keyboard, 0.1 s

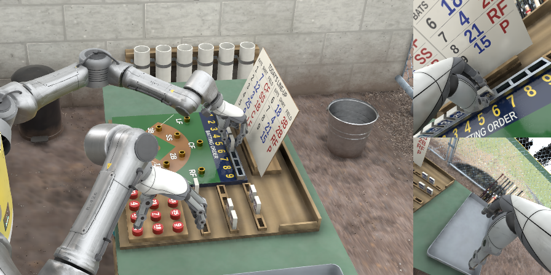R -37 850 923, 0 100 0, 98 0 18, 104, tips 9 -10 133, 25 112 135, 7 113 135, -11 113 131. L 138 1124 1597, 1 100 1, -99 1 -17, 12, tips 16 -35 134, 26 -63 136, 6 -63 136, -11 -47 60. Base. Camera 2039, 3 57 82, 100 -5 0

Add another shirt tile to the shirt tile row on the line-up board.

L> z12 ring 0 1 2
